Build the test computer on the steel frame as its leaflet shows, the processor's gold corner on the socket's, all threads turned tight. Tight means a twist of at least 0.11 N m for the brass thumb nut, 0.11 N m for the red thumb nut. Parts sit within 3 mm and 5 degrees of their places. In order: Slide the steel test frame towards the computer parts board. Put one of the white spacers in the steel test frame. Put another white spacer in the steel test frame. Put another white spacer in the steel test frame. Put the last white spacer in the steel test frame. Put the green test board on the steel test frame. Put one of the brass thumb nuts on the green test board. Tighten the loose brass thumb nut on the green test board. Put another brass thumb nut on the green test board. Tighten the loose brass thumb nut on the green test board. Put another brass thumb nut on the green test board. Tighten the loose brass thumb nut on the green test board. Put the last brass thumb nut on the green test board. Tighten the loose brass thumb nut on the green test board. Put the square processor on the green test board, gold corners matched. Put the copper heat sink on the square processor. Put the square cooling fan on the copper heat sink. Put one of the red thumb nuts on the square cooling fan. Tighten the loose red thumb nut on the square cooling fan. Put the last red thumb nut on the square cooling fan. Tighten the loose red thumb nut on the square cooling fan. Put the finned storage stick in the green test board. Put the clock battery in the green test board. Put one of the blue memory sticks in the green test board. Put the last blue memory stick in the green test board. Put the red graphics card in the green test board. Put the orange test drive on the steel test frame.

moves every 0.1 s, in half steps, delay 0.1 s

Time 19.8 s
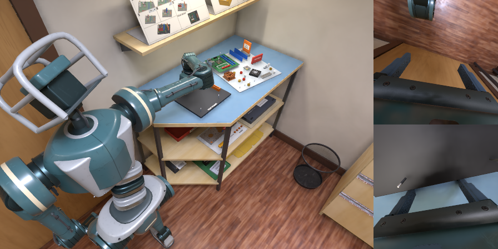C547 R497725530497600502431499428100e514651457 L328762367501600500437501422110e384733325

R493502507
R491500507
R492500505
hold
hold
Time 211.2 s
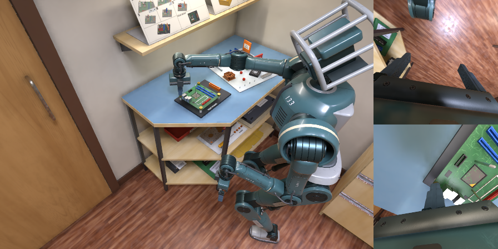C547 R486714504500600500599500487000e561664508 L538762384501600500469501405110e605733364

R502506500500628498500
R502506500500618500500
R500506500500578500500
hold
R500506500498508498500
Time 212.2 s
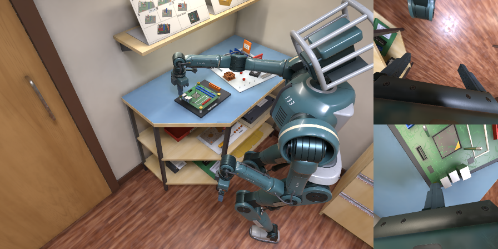C547 R486713504501600499553499415000e561664508 L538762384501600500469501405110e605733364

R500496500500406502500
R500498500500382502500
R500500500500376500500
R500500500500374500500
R500500500500374500500
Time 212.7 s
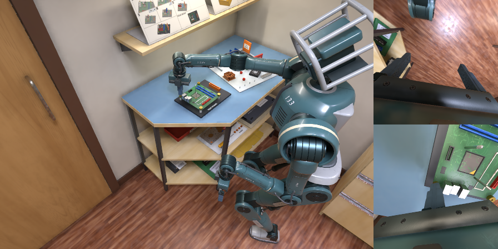C547 R486713504501600500599499485000e561663508 L538762384501600500469501405110e605733364

R500500500500374502500
R500500500500376500500
R500500500500376500500
R500500500500376500500
R500500500500376500500
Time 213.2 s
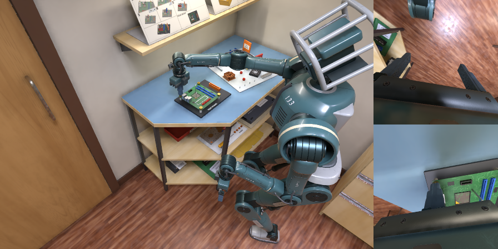C547 R486713504501600500547500588000e561662509 L538762384501600500469501405110e605733364

R500500500498376500500
R500500500498376500500
R500500502500376502500
R500500500500376502500
R500500498500376500500
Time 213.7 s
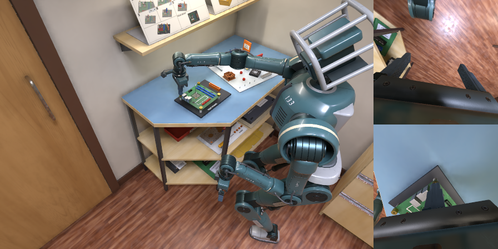C547 R486713504500600500442500582000e561661509 L538762384501600500469501405110e605733364

R500500500500376500500
R500500500500376500500
R500500500498374500500
R500500500500376500500
R500500500500374500500
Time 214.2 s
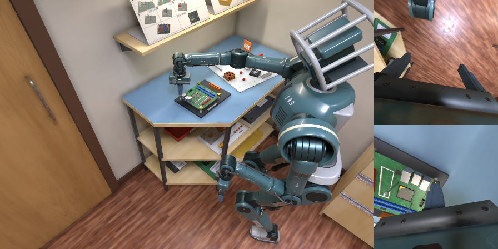C547 R486713504501600500401501485000e561660509 L538762384501600500469501405110e605733364

R500500500500382500500
R500506500500426500500
R500510500500478500500
R500510500500544500500
R500506500500596500500
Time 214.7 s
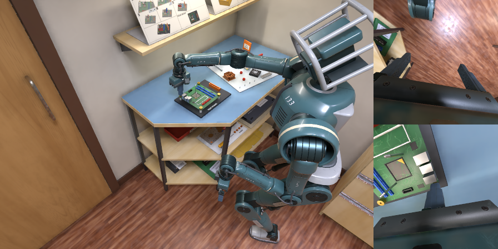C547 R486714504501600500417500444000e561660509 L538762384501600500469501405110e605733364

R500506500500620500500e500512500
R500506500500626500500
R500506500500628500500
R500506500500628498500
R500506500500628498500
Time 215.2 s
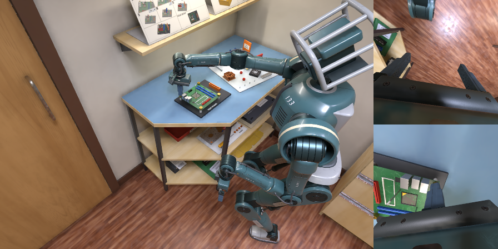C547 R486714504501600500412501547000e561662509 L538762384501600500469501405110e605733364

R500506500500628500500
R500506500500626500500
R500506502500626500500
R500506502500628500500
R500506500500628500500
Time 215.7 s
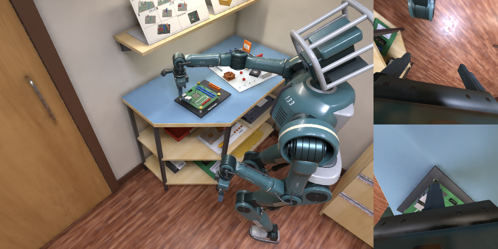C547 R486714504500600500503500600000e561662509 L538762384501600500469501405110e605733364

R500506500500628498500
R500506500500626498500
R500506500500628500500
R502506502500628500500
R502506502500628498500
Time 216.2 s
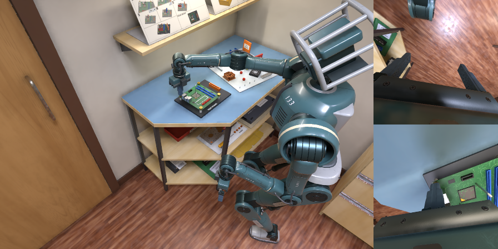C547 R486714504500600500591500541000e561663509 L538762384501600500469501405110e605733364

R502506500500628498500e499516494
R502506500500628498500
R502506500500626500500
R502506500500628498500
R502506500498618498500
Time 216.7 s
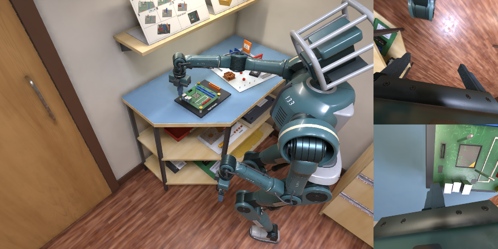C547 R486714504500600500577500437000e561665508 L538762384501600500469501405110e605733364

R502506500498578498500
R500506500500534500500
hold
hold
R500500500
